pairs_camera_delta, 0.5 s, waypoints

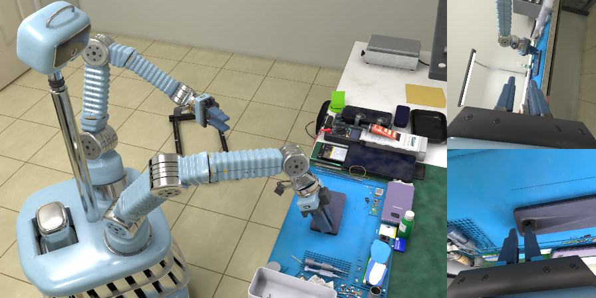R 278 205 1349, 46 79 40, 34 -58 74, 16. L 2 -81 1572, 64 46 -61, 2 79 62, 26. Camera 1040, -3 -78 -63

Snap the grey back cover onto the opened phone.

R: position x=+6 y=-15 z=+5 rotation rx=+0.3 ry=+0.1 rz=-0.1 | L: rotation rx=-0.1 ry=-0.1 rz=-0.1
